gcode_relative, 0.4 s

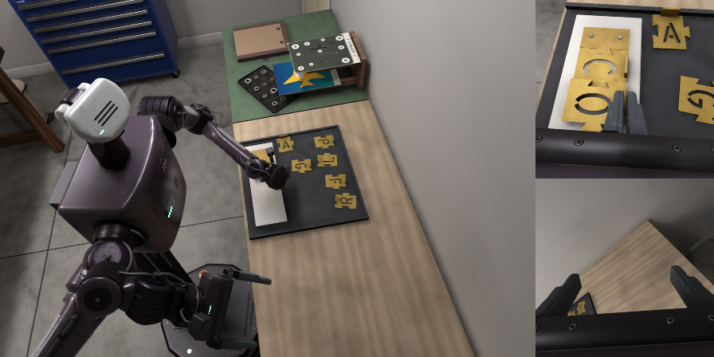R 404 -309 1432, 79 11 -61, -20 -88 -42, 110. L 337 368 951, -19 67 -72, 97 22 -5, 3. Base. Camera 523 -518 2194, -13 56 -82, 99 8 -10

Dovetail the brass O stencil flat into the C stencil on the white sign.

T1 G91 G1 X-0.4 Y0.0 Z0.1
T2 G91 G1 X-0.3 Y0.1 Z-4.2 A0.0 B0.0 C0.0 S0.4
